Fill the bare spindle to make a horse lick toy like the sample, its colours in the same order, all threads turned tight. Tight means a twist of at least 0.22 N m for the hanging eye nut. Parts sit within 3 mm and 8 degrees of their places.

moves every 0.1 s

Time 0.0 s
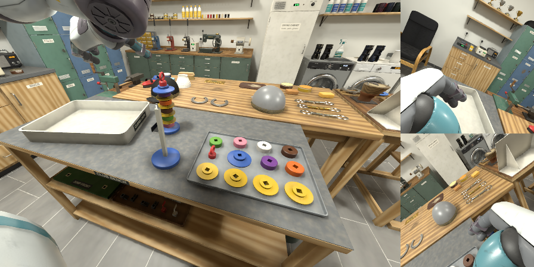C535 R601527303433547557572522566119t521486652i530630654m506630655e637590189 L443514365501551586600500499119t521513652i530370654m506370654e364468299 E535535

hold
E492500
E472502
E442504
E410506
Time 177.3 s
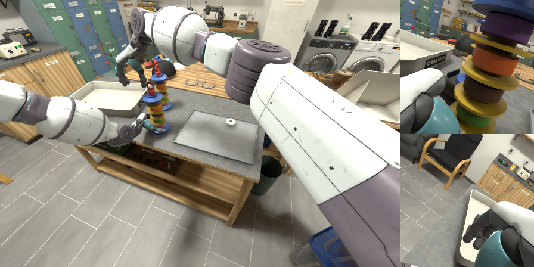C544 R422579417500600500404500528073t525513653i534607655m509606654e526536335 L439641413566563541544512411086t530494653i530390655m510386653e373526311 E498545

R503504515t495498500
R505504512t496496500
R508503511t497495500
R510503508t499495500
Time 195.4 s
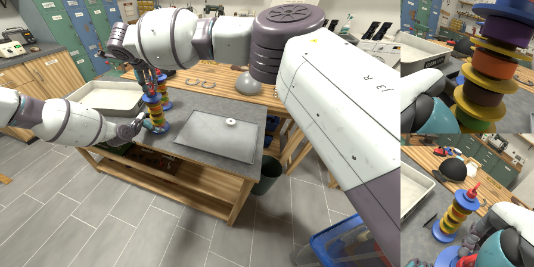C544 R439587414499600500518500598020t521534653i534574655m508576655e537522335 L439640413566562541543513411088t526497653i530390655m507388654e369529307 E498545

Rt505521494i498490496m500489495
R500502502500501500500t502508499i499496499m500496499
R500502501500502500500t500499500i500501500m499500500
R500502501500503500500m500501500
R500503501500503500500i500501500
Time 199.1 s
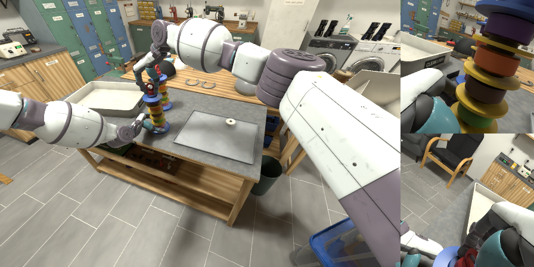C544 R439586415500600500404500527025t522530653i534575655m509577654e548541338 L439641414567562542543514411088t531497653i530390655m509387654e369531308 E498545

Rt502525494i498490496m499490496
Rt502519495i499491497m500492497
Ri499490497m500491497
R499502504
hold
R499501504
hold
R499502504
hold
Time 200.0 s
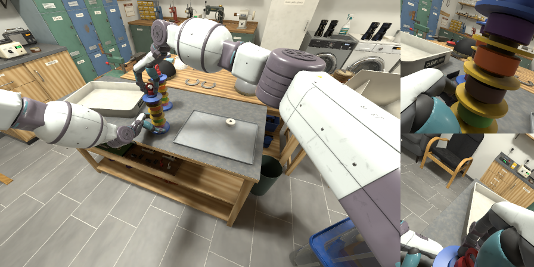C544 R439587415500600500404500527022t522532653i534575655m509576654e548541338 L439641414567562542543514411088t531497653i530390655m509387653e368531308 E498545

R499502504500503500500t501521495
R499502504500508500500t502523494i498489496m499490496
R499502504500512500500t502526493i497488496m499489495
R500502504500514500500t503527492i497487496m499488495
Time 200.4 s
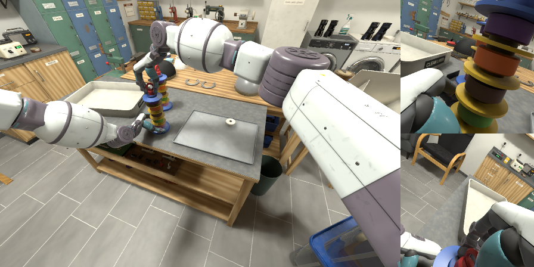C544 R439587415500600500406500534022t521532653i534574654m509576654e550539338 L439641414567562542543514411088t531496653i530390655m509387653e368531308 E498545

R500502504500514500500t505527492e507488501
R499502505500513500500e507487499
R500501505500513500500
R500501505500514500500
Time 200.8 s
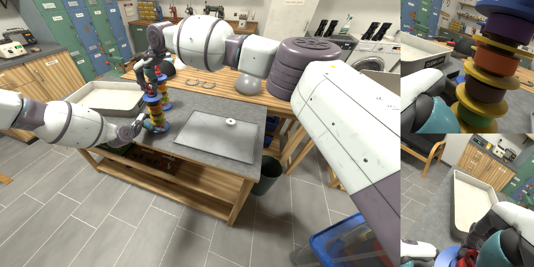C544 R439586415500600500414500552021t517532653i533572654m509576654e553535337 L439641414567561542543514411088t531496653i530390655m509387653e369531308 E498545

R500501505500514500500t509527492i498490496m499487494
R500501505500514500500
R501501505500511500500
R500501505500506500500t510528492
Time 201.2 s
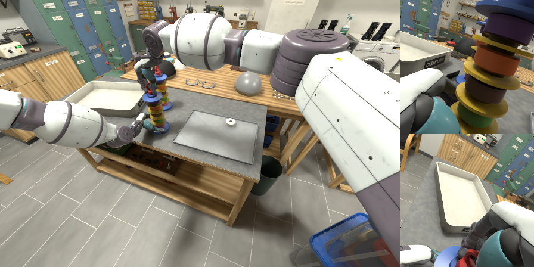C544 R439586415500600500427501568021t517533653i533573654m509576655e554531337 L439641414567561542543514411088t531496653i530390655m509387653e369531308 E498545

hold
hold
R501501505500506500500t511528492
R501501505500511500500e499488499
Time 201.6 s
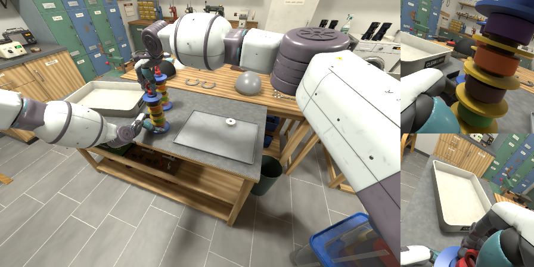C544 R439586415500600500429500571021t518533653i533573654m509576654e554530337 L439641414567561542543514411088t531496653i530390655m509387653e368531308 E498545

R500501505500513500500
R500501504501513500500
R500501504501513500500
R501501505500512500500
